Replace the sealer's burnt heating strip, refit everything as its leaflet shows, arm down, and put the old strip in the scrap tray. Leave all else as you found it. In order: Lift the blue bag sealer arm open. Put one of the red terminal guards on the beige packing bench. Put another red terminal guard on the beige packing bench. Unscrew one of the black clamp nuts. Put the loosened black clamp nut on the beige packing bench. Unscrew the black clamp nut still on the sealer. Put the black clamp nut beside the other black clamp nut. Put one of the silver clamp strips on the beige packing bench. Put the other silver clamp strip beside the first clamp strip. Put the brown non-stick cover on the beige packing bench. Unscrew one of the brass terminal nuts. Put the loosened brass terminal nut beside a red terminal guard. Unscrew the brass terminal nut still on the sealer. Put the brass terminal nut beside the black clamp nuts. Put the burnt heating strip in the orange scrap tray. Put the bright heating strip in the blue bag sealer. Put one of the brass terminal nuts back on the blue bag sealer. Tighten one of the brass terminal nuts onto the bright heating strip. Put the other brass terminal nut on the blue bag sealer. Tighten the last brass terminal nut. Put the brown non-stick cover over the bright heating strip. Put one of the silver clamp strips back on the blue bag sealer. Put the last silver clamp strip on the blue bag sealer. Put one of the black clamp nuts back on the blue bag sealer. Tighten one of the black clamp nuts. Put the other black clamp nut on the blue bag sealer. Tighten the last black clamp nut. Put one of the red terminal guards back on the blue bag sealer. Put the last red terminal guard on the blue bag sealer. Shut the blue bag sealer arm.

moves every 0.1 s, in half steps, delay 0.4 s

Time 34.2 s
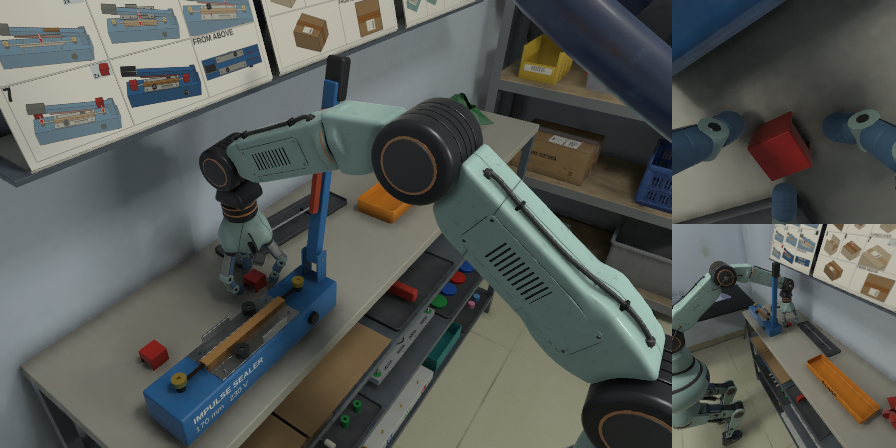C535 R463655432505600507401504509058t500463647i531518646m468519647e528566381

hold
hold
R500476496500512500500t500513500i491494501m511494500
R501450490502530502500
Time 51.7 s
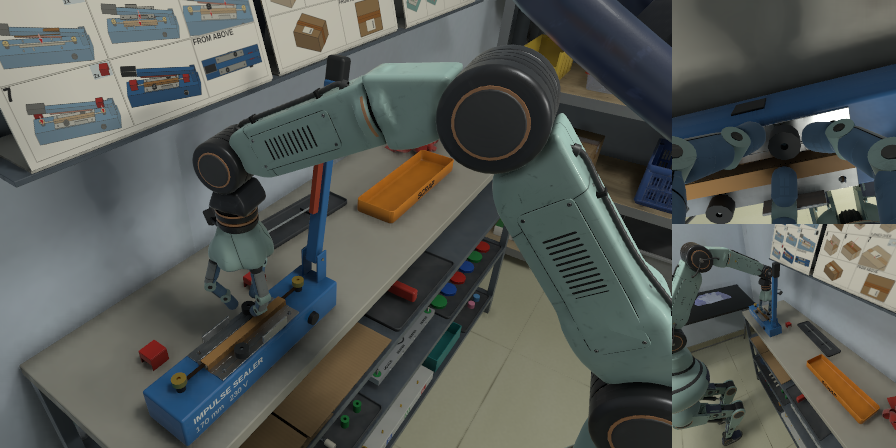C535 R467640398500600500600500508028t500478647i519511646m481511647e541546365

R500504500500500500500t500505500i496498500m504497500
R500508500
R500508500t500505500m504497500
Rt500504500i496498500m504498500
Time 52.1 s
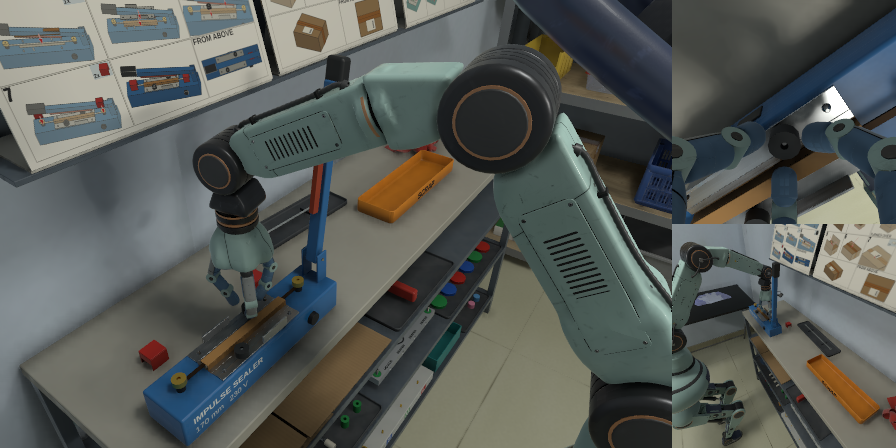C535 R467640398500600501598501480028t500478647i519511646m481511647e541546365

R500500500t500503499i497498499m504498498
R500500500500492500500t500506497i492495496m509495495
R500500500500454500500t500510495i488493493m513493492
R500500500500412500500t500510495i488493493
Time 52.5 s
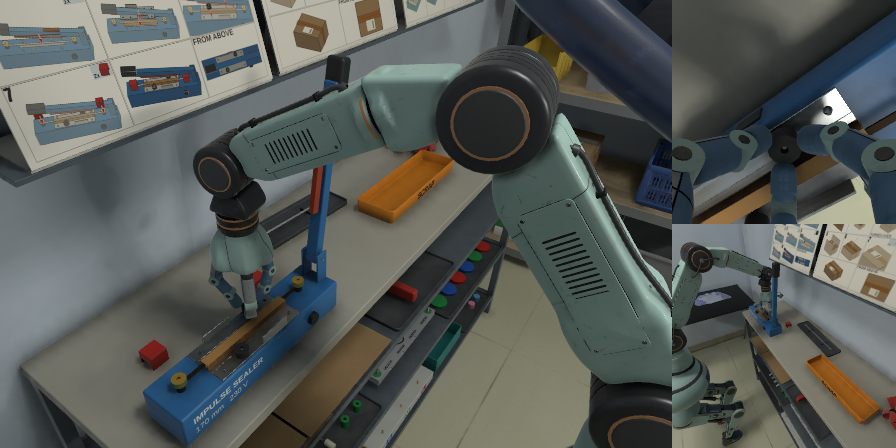C535 R467641398500600501598501479020t500483647i516509646m484509647e540546365

R500500500500392500500
R500502500498388500500t500505497i496498498m506497497
R500504500498388500500t500499500
R500504500500388500500t500499500i496498498m505498498
